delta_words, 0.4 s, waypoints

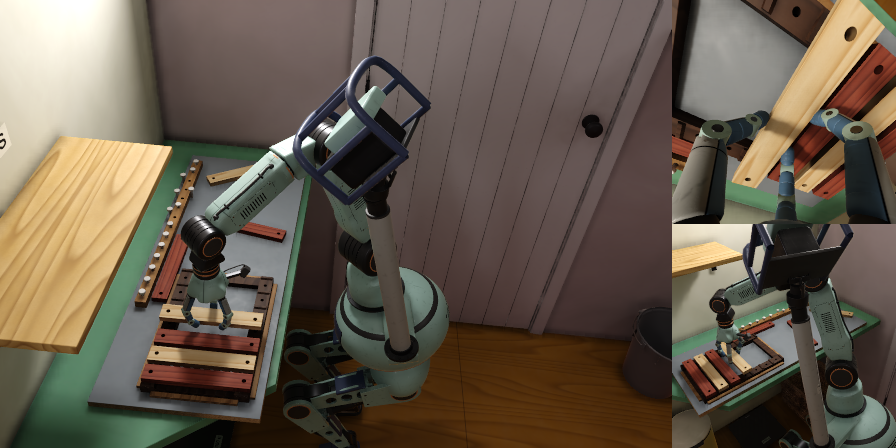R -222 1184 1019, 0 100 1, -7 1 -100, 53, tips 0 -27 147, 31 23 149, -30 23 149. Base. Camera 1262, 4 65 76, 100 -6 0

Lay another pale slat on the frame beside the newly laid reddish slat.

R left 1 down 2 near 2 tipaway 0 close 14t500517494i494491498m505490498 B500500500
